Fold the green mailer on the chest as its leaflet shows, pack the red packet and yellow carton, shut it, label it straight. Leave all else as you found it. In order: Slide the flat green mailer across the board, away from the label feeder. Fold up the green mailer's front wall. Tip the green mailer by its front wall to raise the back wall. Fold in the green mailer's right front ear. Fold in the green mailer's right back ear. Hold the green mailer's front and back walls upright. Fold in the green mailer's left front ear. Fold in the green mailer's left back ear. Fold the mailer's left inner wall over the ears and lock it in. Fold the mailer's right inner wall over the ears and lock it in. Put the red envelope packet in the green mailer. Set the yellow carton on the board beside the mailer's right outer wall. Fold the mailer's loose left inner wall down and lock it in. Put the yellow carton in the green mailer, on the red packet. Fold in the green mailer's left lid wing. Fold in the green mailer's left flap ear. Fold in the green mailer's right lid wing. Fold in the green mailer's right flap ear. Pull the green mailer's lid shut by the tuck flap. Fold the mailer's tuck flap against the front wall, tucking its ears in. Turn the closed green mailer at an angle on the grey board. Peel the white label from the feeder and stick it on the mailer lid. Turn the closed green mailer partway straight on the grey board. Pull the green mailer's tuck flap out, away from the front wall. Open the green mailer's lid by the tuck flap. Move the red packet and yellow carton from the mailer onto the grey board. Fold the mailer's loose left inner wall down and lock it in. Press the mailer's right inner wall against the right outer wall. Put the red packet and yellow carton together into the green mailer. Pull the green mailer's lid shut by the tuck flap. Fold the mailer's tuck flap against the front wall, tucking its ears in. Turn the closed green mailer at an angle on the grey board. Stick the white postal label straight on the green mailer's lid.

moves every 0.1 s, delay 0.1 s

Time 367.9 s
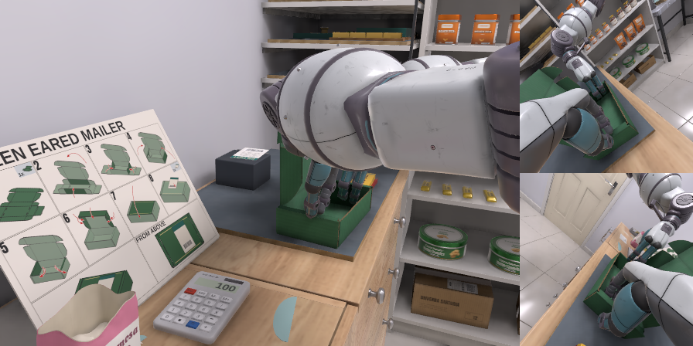C519 R558594493486599506460500409021t521538653i530579655m506579654e676524554 L529585448492599506450501413000t522451653i530433654m506435654e555515319

L499512498t501488496i500506498m500503499
Lt500493498i500503499m500501500
Lt500496499i500501500m500500501
L499510498t502487496i499507498m500502500
Lt503476490i499514494m500505498
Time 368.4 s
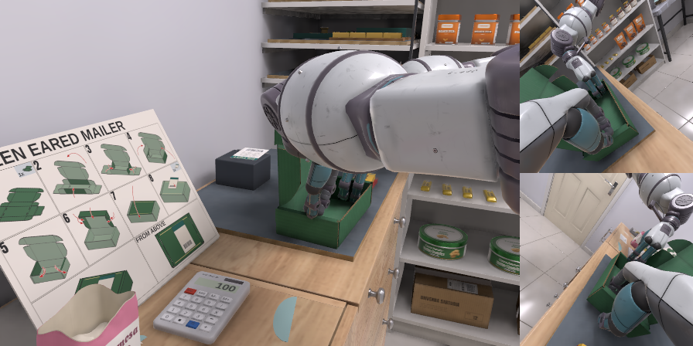C519 R558595493486599506460500408021t521538653i530579655m506579654e676525554 L529585448491599506450501413000t521450653i530436654m506438653e555516319

L499507499t504470487i499517493m501507497
L499503499
L498499499t505472488e498494500
L498495499t505473488i500517492
L498485499t504484493i501509496m500499499
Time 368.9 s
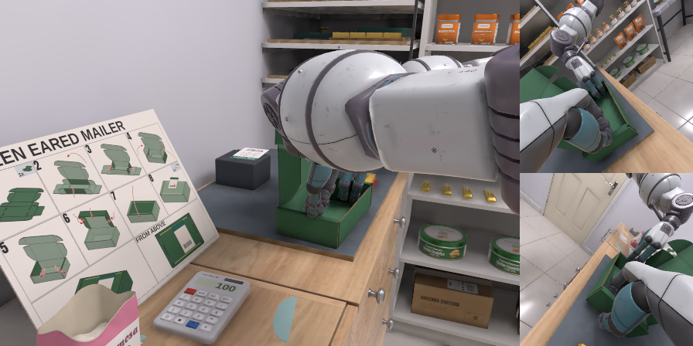C519 R557595493487599506460500408021t521538653i530579655m506579654e676525554 L529585448492600506450501413000t520447652i528435654m507439653e554514319

L500477500t502503499i501493500m499487502
L500481500t501517501i502490500m499481503
Lt501518502i501489500m499485502
Lt500514501i501489501m500491500
hold
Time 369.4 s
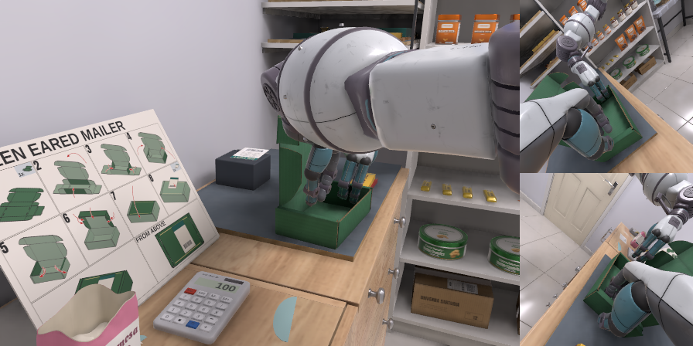C519 R557594493486599506460500408021t521538653i530579655m506579654e676525554 L529578448491599506450501413018t521462653i530425654m506421655e554512318

L500500500
Li500498500
L501499500
hold
hold
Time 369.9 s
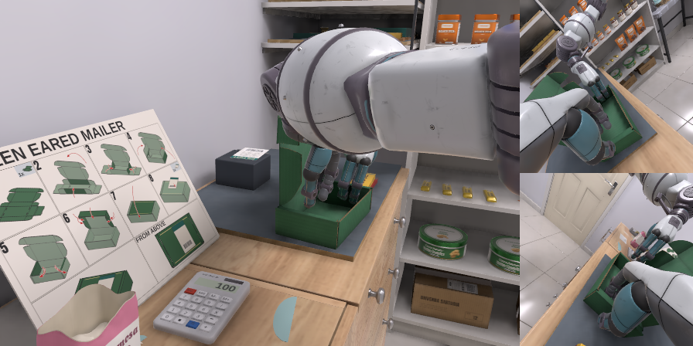C519 R557594493486599506460500408021t521538653i530579655m506579654e676525554 L529578448491599506450501413025t521465653i530419655m506419654e554512318

L500500500
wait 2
Rt500503500i500495499m500497500 L501497494501494498500
Rt500504500i500493499m500495500 L501493488502487496500
R500500499t500504500i500494500 L502491483502483495500
Rt500504500i500496500m500495500 L502491483503483494500
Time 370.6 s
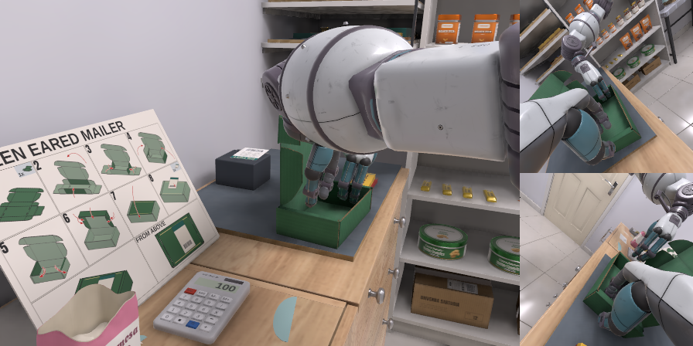C519 R557595493487599505460500408014t521540653i530574654m506575654e676525554 L529576445494600506461503408026t521465653i530419655m506419654e556511312

R500500499t500499500i500501500m500495500 L503491484503483494500e509492472
Rm500495500 L502491484503483494500
Rm500495500 L502490484503483495500
Rt500505499i500497499m500500499 L502492483503483494500
Rt501512497i500492498m500499498 L502491483503483494500
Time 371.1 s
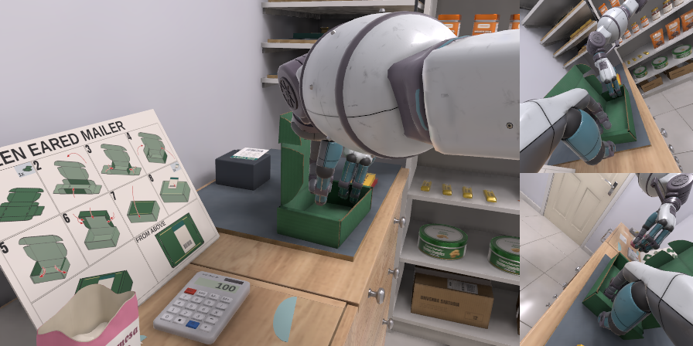C519 R557595492486599505460500408013t521539653i530574655m506569655e675525554 L531571437501599510491510401026t521465653i530419655m506419654e561507298

Rt502518495i499489497m500497498 L502491483503483494500
Rt502518495i499489497m500495498 L502491484503483495500
Rt502516495m500494498 L502492485502485495500
Ri500489496 L502495490501490497500
hold
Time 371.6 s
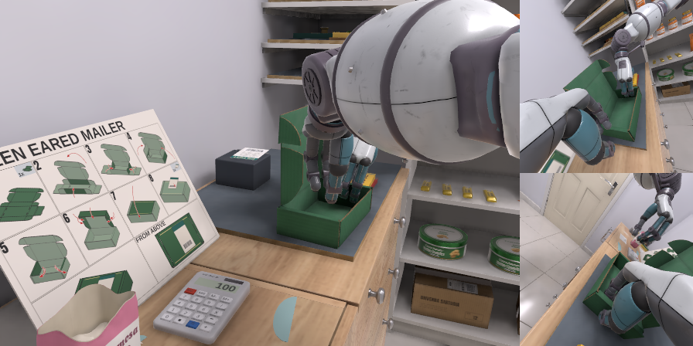C519 R557595492486599505460500409008t521543653i529572655m505570654e675525554 L532567429507598516520514403026t521465653i530419655m506419654e567504287

hold
hold
hold
hold
R500500499500499500500 L502497496501493498500
